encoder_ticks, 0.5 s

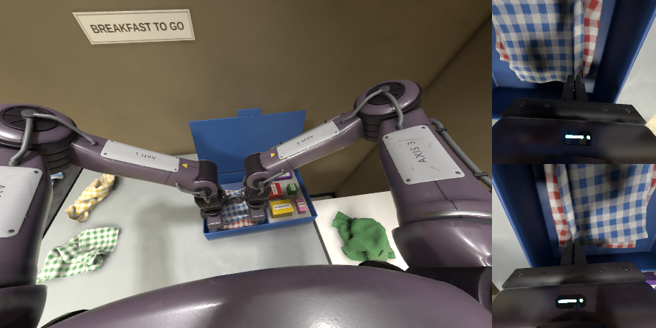R joints 96 20 -126 111 -55 -7 86, 364 -74 35, -1 1 -100, 100 2 0, 3. L joints 96 17 -127 111 -55 -6 91, 359 63 35, -1 0 -100, -100 -1 1, 3. Torso joints 764. Base. Head -8 52. Camera 131 -10 668, 61 -9 -79, -14 -99 0
3136,2276,611,3312,1418,1972,3028,3,3142,2239,607,3307,1420,1981,3081,3,764,0,0,2048,1957,2638

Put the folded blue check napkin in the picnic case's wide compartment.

3136,2276,611,3311,1418,1973,3028,18,3142,2238,606,3306,1419,1982,3082,17,764,0,0,2048,1957,2638
